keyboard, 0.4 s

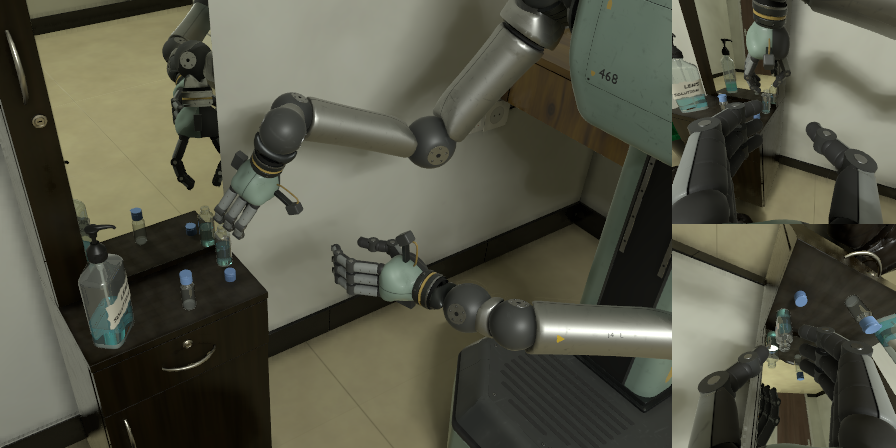R -156 768 1055, -37 91 20, -49 -1 -87, 35, tips 0 -27 145, 23 25 146, 0 25 146, -23 25 146. L 51 754 940, -75 8 66, 66 0 75, 50, tips 0 35 145, 23 -33 147, 0 -33 147, -23 -33 147. Camera 896, 2 59 80, 100 -3 0

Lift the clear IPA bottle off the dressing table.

R> f5 w1 L> f5
